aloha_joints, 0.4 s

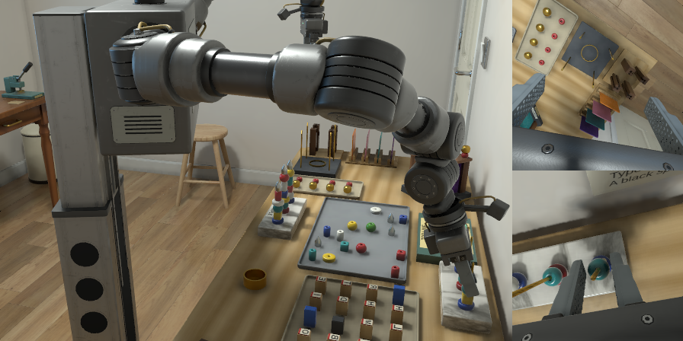R joints 97 42 -123 93 -53 -19 -21, 617 -383 74, 38 -14 -91, -34 -94 0, 28. L joints -32 135 40 116 -70 32 149, 447 380 333, 0 0 -100, 0 100 0, 110. Torso joints 748. Camera 200 -1146 592, 6 93 -36, 100 -6 0
[-0.564, 2.364, 0.690, 2.023, -1.217, 0.554, 2.606, 1.00, 1.688, 0.729, -2.152, 1.625, -0.923, -0.334, -0.360, 0.26, 0.748]

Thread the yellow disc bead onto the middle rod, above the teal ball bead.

[-0.561, 2.363, 0.690, 2.024, -1.218, 0.556, 2.605, 1.00, 1.738, 0.732, -2.164, 1.652, -0.949, -0.313, -0.337, 0.30, 0.747]
